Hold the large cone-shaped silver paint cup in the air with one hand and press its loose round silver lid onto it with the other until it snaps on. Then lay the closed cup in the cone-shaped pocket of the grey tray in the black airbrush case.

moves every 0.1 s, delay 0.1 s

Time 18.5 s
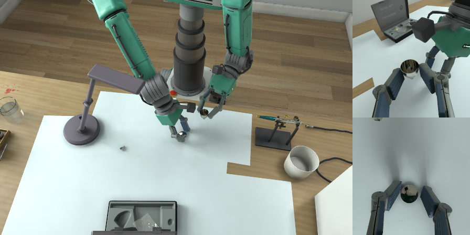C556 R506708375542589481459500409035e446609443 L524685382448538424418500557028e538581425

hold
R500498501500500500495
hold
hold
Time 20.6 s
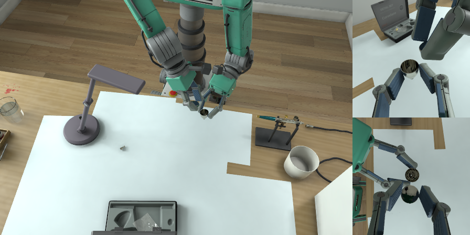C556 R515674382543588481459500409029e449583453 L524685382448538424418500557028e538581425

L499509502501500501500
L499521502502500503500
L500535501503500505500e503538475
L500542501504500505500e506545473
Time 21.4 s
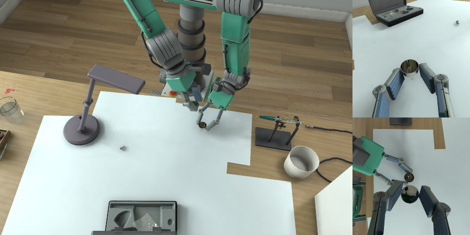C556 R515674382543588481459500409029e449583453 L524704382445538426418490556028e539601413

L499502501
hold
hold
hold
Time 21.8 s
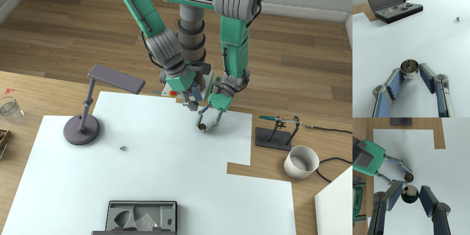C556 R515674382543588481459500409029e449583453 L524706382445538426418490556028e539602413

L499499501
L500499501500500500510
L500499501
hold
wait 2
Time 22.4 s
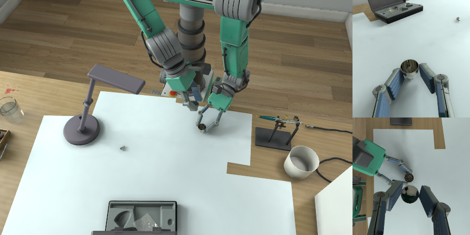C556 R515674382543588481459500409029e449583453 L524706382445538426418490556038e539603413

hold
hold
L499499501498500498500
L500500500496500496500
L500501500496500495500e488506506
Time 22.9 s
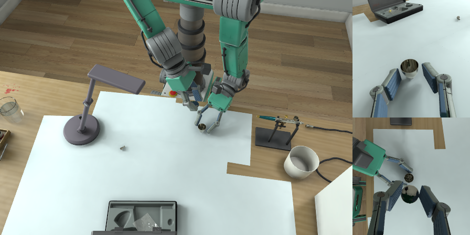C556 R515674382543588481459500409029e449583453 L524707382446538425418494557038e537603414

L500500500496500495500
L500499501497500496500e488503507
L500499501
hold
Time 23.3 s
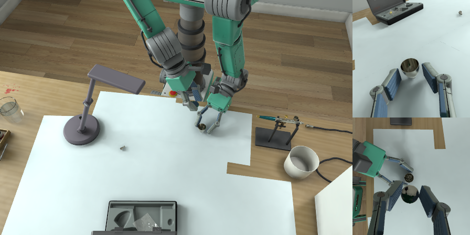C556 R515674382543588481459500409029e449583453 L524707382447537424418500557038e533605416

hold
L499499501
L499499501500499500462
L499499501
hold
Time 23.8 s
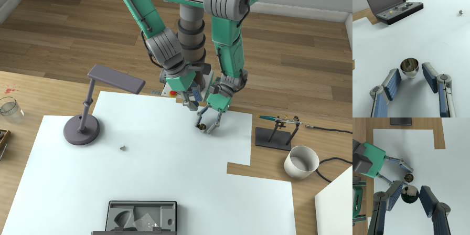C556 R515674382543588481459500409029e449583453 L524707381448537423417500556038e532605416

hold
hold
hold
L499496501
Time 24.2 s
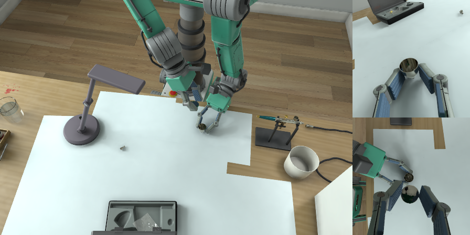C556 R515674382543588481459500409029e449583453 L524707381448538423417500556025e532605416

L500487501
L500475501
L499460501e505460513
L499451501e508452518
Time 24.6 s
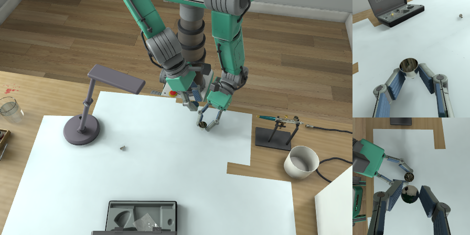C556 R515674382543588481459500409029e449583453 L524701381448538423417500556025e533595420

L500459501
L499474501
L499488501
hold
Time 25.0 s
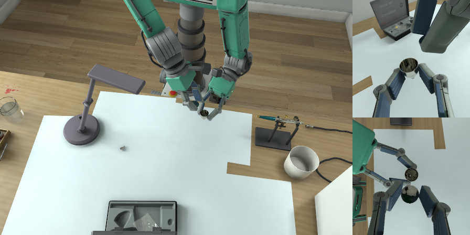C556 R515674382543588481459500409029e449583453 L523686381448538423417500556025e534583426

L500498501
hold
R501498501
R504498500
R509499498
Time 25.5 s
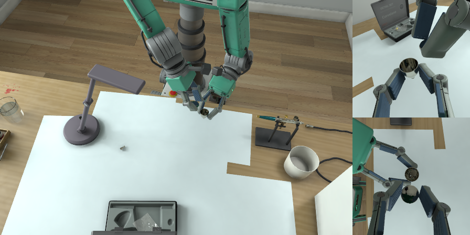C556 R515674382543588481459500409029e449583453 L524686381448538423417500556025e535583426

R516501495
R520503493
R515505495
R507506498
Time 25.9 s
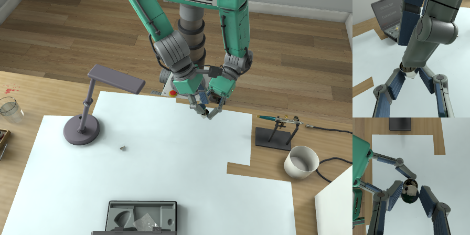C556 R522675380543588481459501409029e454586451 L524686381448538423417500556025e535583426

R501505500
R499503501
R499502502 L499498501
R499501501
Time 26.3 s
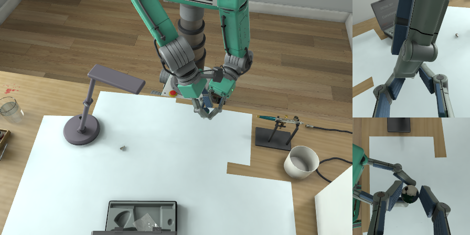C556 R523678379543588481459500409029e456589450 L524686381448538423417500556025e534582426

R499500500
hold
R501499501
hold
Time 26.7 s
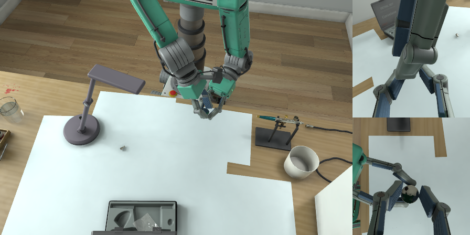C556 R523678379543588481459501409029e456590450 L524686381448538423417500556025e534582426

R501498503
R501499504
R499499504
R498499503
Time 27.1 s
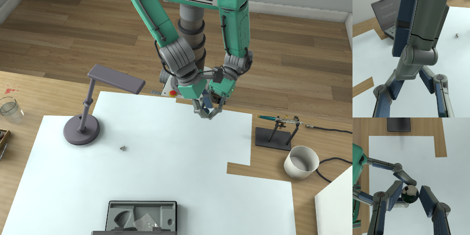C556 R524678379543588481459500409029e456589450 L524686381448538423417500556024e534583426

R497499501
R497499499
R499499499
R500499499
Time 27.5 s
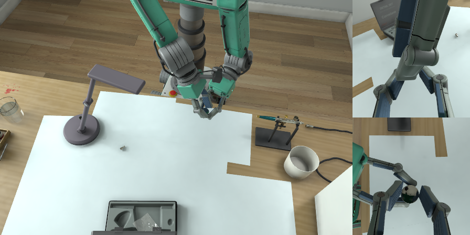C556 R523679379543588481459501409029e456589450 L523686381448538423417500556024e534582426

R501499500
R501499501
R500500501
R499501502
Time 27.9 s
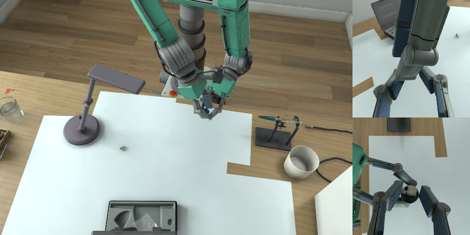C556 R524679379543588481459501409029e457589450 L524686381448538423417500556024e535582426

hold
R499502501
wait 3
R499500501
R499499501499500500516
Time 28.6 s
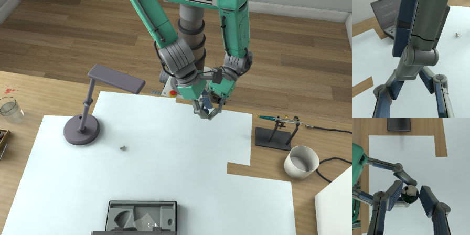C556 R523679379543588481459501409029e456590450 L524686381448538423417500556024e534583426

hold
hold
hold
R500500501500500500500
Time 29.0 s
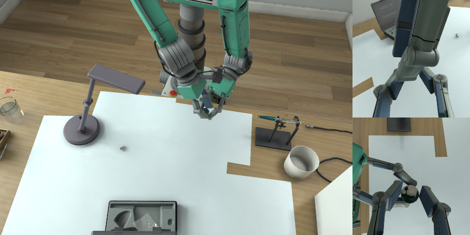C556 R523679379543588481459500409046e456590450 L524686381448537423417500556024e534582426

hold
R499496502
R495490504
R491481507
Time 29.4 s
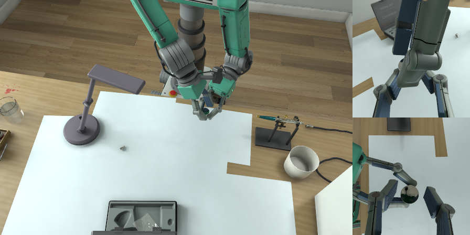C556 R523679379543588481459500409046e456589450 L524686381448537423417500556024e534582426

R484473516e481477511
R479470528e475469516 L499498501501500500504
R477479540 L498499498504500498500
R480491548 L497501493508499495500
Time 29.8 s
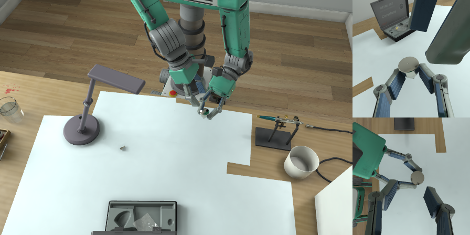C556 R515668390543588480459500409046e447575458 L523686381448540424417499556024e535581426

R483499551 L496504487512498492500
R484501551 L495505482515498491500e511481507
R484502548 L494505480516498490500e514483504
R486501543 L494505480516498490500
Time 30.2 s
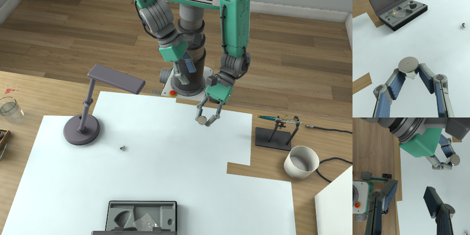C556 R509668409543588480459500409046e442566465 L522689374455557431416499554024e537576429

R489501532 L494505480516498490500
R493500520 L495505480516498490500e516496492
R497500509 L495506481516499490500e518501487
L495506481516498490500e524506481
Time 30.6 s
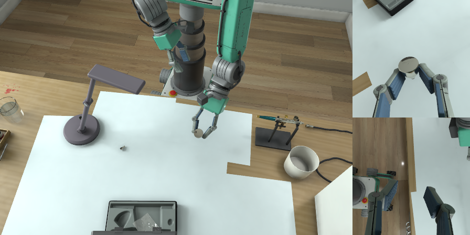C556 R505669420543588480459500409046e439560471 L519692364468580449414498552024e545572427

L495506480516498490500
L496505480516498490500
L497504481516498490500e536526467
L497503484515498491500e528530470
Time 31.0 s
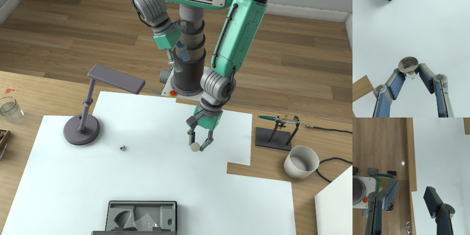C556 R505669420543588481459500409046e439560472 L517695356480592466413499549024e555576419

L499502489512498493500e515527479
L499501495509499495500e505521487
L498499499e501513493
L499498501501500499500e500507496
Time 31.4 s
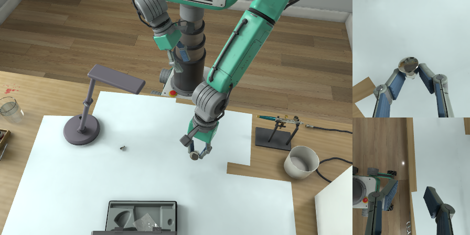C556 R505669420543588481459500409046e439560472 L516696351490598482412500547024e563586410

hold
hold
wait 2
B501503497
B506510488
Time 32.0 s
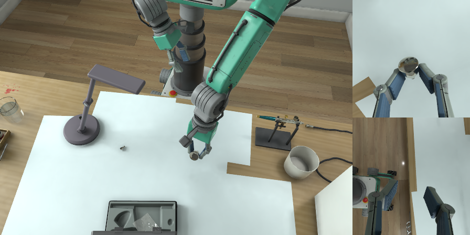C556 R505669420543588481459500409046e439560472 L516696351490598482412500547024e563586409

L500499501 B512520476
B519531464
B524540453
B529548445
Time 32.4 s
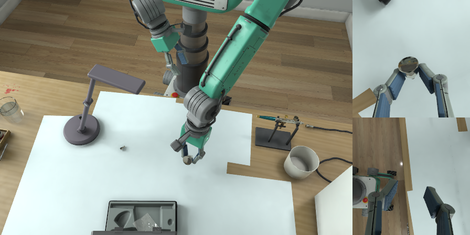C556 R503669413542588477451500413046e444560468 L509696344489598482416501554024e561586394

B533552439
L501499500500500500500 B535554435
B536554433
R498498502 B535552435
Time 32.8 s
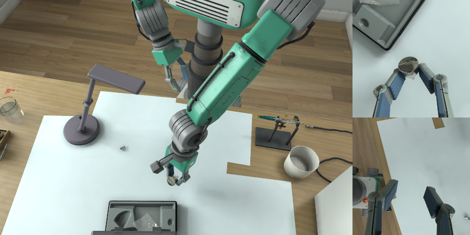C556 R503669398537588471438500421046e452560463 L498696328486598485426500567024e557586373

B532548441
B528543448
B522536457
B516527468
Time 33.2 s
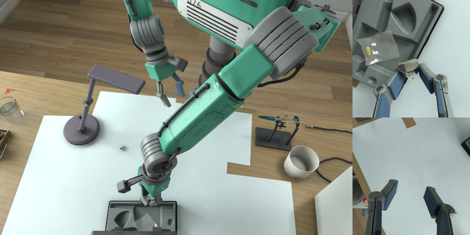C556 R498669382531588465425500434046e458560456 L480697315484598488439500579024e546586349

B510516481
hold
hold
hold
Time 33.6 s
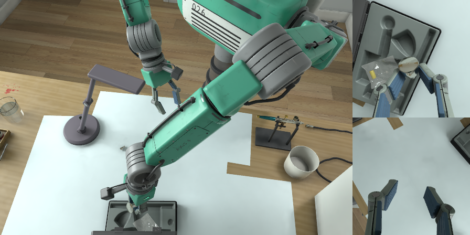C556 R495669376529588463421500439046e459560454 L472697310483598489444500583024e540586341

hold
hold
hold
hold
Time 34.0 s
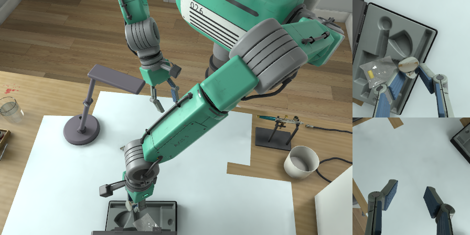C556 R494669377529588463421500439046e460560454 L472696311483598488444500583024e541586341

L501498501
hold
hold
L497498499500497498500
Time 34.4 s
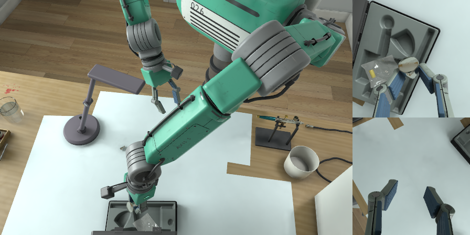C556 R495669377529588463421500438046e460560453 L473696311483598488444500583024e541586341

L494498496501494497500
L489498492501492495500
L485499490501490494500
L485504490501490494500
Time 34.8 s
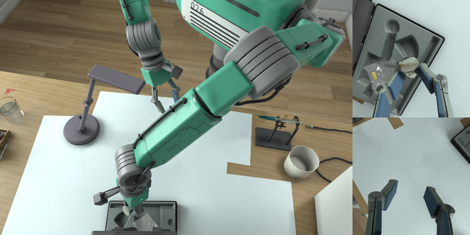C556 R495669377529588463421500439046e460560453 L468696307491599489435503576024e536592342

L488509493500491495500
L494509496500494498500
L498506500
L501504501
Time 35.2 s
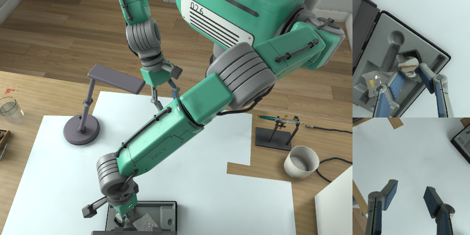C556 R495669377529588463421500439046e460560453 L465700305496599489428505570024e532600342

L501503502
L500501501
L500500501
hold
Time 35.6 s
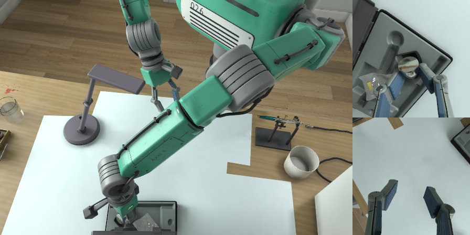C556 R495669377529588463421500438046e460560453 L465702305496599489428505570024e531601342

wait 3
L501498501
L502498501
hold
hold
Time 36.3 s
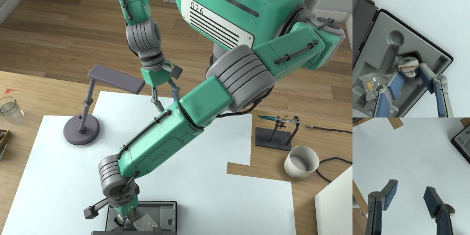C556 R495669377529588463421500438046e460560453 L465702305496599489429505570024e531601342

hold
hold
L500498501500500499515
hold
hold
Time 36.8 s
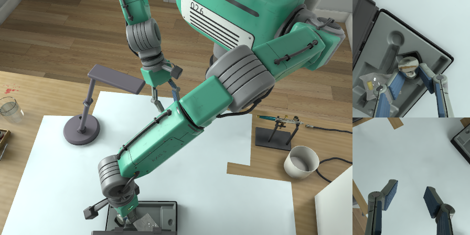C556 R495669377529588463421500439046e460560453 L465702305497599489429505570029e531601342

hold
hold
hold
L501492502
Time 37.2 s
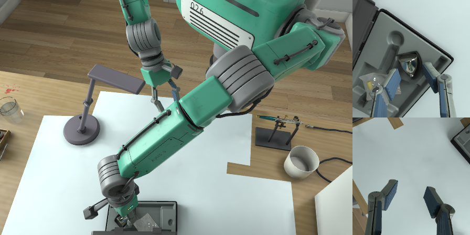C556 R495669377529588463421500439046e460560453 L465702305497599489429505570040e531601342

L502481503
L504468509
L509458519
L511460523500500500517
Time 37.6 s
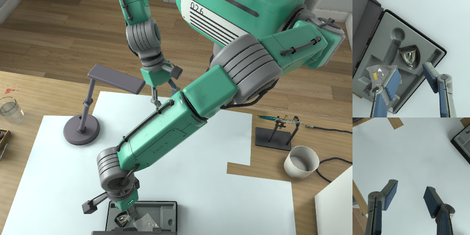C556 R495669377529588463421500438046e460560453 L467690308497599489429505570040e535590344

L509472519
L505486511
L502495505
hold
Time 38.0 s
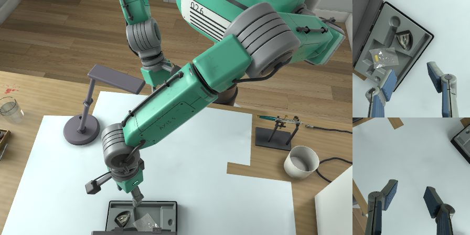C556 R495669377529588463421500438046e460560453 L469683314496599489428505570057e537582347

hold
hold
hold
hold
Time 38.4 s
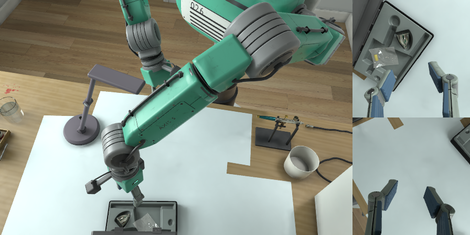C556 R495669377529588463421500439046e460560453 L469683314497599489428505570057e537582347

hold
hold
hold
hold
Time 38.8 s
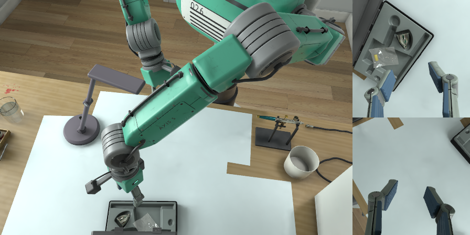C556 R495669377529588463421500438046e460560453 L469683314497599489428505570057e537582347

done
